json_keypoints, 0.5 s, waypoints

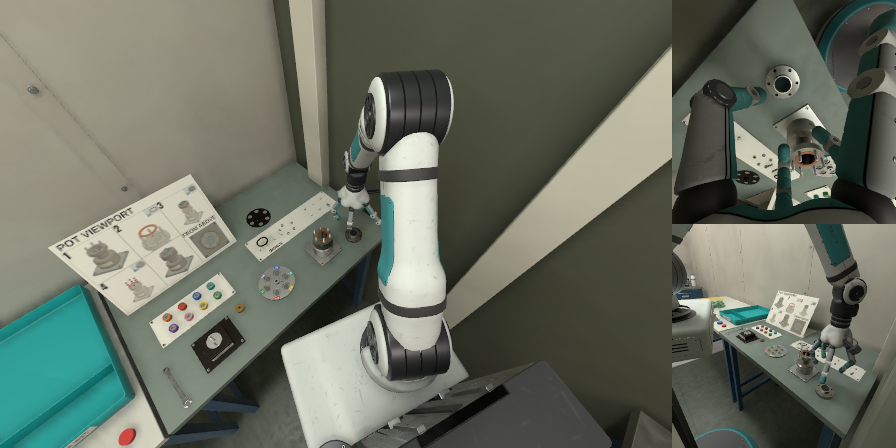R 531 -139 136, 0 1 -100, -34 94 1, 77, tips 0 -45 146, 110 -36 131, 27 38 146, -28 38 147, -110 -36 131. Camera 10 156 885, 55 -24 -80, -40 -92 0
{"arm": {"points": [531.7, -139.8, 256.5, 547.6, -184.0, 136.0, 514.6, -93.2, 137.0], "thumb": [0.0, -45.4, 145.9], "index": [110.5, -35.8, 131.5], "middle": [27.3, 37.9, 146.2], "ring": [-27.6, 38.0, 146.6], "little": [-110.5, -35.8, 131.5]}}

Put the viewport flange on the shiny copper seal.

{"arm": {"points": [530.8, -150.0, 166.3, 544.9, -195.9, 45.9, 516.9, -102.0, 46.6], "thumb": [0.0, -45.9, 146.3], "index": [112.7, -36.5, 129.1], "middle": [27.5, 38.4, 146.3], "ring": [-28.0, 38.4, 146.6], "little": [-112.7, -36.4, 129.2]}}
